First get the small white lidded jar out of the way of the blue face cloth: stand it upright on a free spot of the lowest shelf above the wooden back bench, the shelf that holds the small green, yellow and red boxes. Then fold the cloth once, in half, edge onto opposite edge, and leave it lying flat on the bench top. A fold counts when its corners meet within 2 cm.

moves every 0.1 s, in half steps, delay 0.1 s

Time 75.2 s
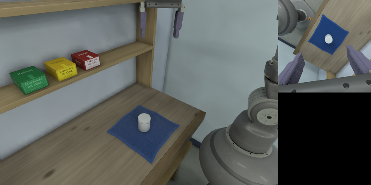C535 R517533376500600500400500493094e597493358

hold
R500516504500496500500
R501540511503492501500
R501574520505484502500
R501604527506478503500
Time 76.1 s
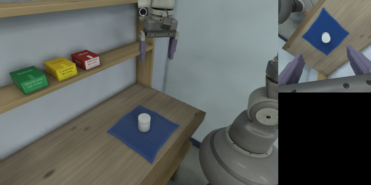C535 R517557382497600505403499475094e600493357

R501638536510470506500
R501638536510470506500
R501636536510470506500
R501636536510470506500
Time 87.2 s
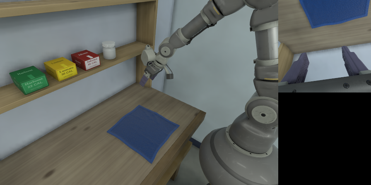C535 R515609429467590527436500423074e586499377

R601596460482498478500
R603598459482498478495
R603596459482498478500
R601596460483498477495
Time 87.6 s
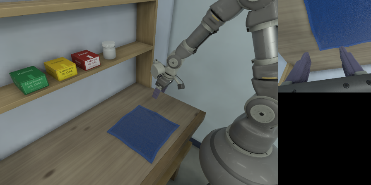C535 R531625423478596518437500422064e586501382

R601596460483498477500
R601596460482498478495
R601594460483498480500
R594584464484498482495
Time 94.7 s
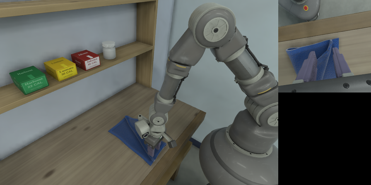C535 R520657361500600500435500424036e547520358

R478484634500542500500
R476496639500544500500
R476498639500544500500
R476500639502544499500
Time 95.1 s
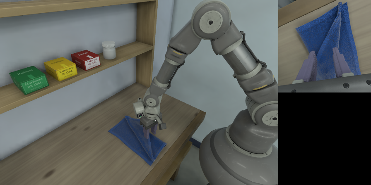C535 R516654383500600499419500442036e551518370

R476498639502544499500
R478498638502544499500
R477498636501544502500
R478498634501544502500
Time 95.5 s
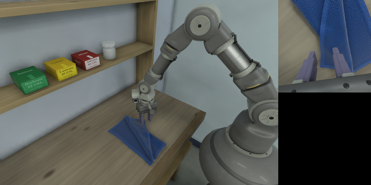C535 R512654405501600499407501464036e550523382

R478498618501538502500
R482498595503530501500
R491500561502520499500
hold
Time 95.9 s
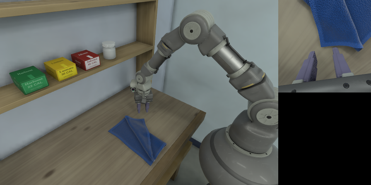C535 R509654424500600500401500484036e550529390

hold
R500498500501500502500
hold
hold
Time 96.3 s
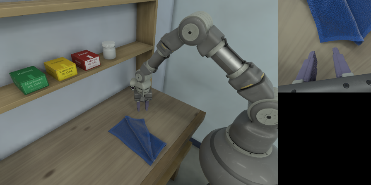C535 R509654426500600500401500487036e549530392

R500500500
R501512497
R503534492
R504560486500502500500
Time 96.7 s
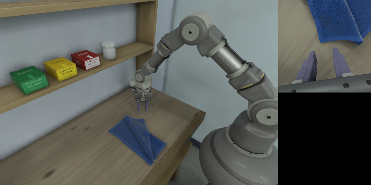C535 R509655426500600500401500487036e550530392

R503582485
R504586486
R503572492
R503550496
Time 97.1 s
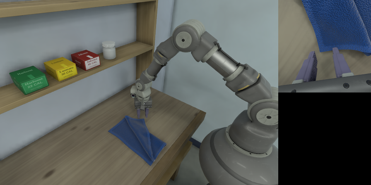C535 R509667424500600500401500488036e546537394

R500526500
R498510501500500500488
R496504500
R490504498500500500477
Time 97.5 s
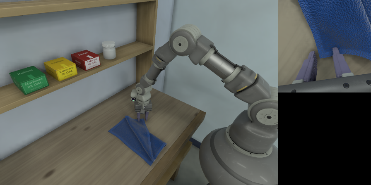C535 R509672424500600500401500488036e544541395

R487502498
R489502497500500500490
R490502498500500500493
R490502498
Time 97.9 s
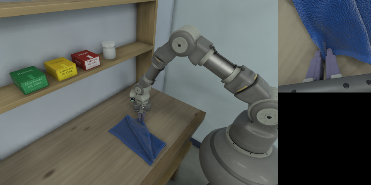C535 R507672424499600500401499488006e543542395

hold
hold
R500502500502500499497
hold
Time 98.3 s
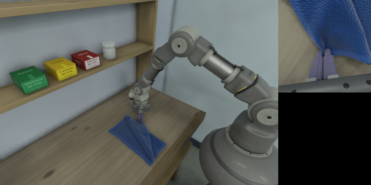C535 R506672424500600500401499488004e543542395

hold
R495490498500498500500
R485468492500490500500
R467440485500480500500
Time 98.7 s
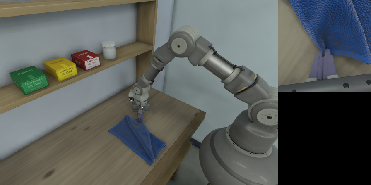C535 R506671424500600500401500487004e542542394

R452414478500468500500
R440408473499460498500
R435418471499454498500
R431440468500452500500
